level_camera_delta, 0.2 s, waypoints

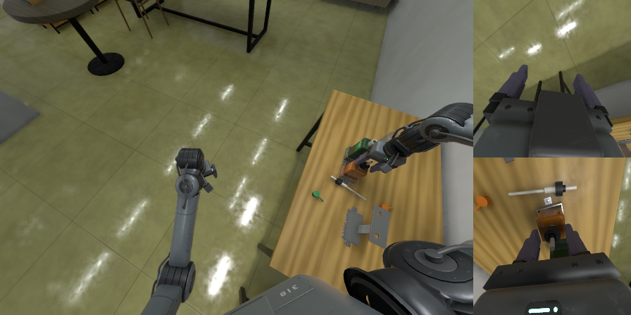R 525 596 243, 0 100 0, -85 0 53, 50. L -144 663 206, 0 100 0, 92 0 38, 94. Camera 1431, 0 91 42, 100 0 0

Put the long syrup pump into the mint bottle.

R501462500500500500500 L500500500
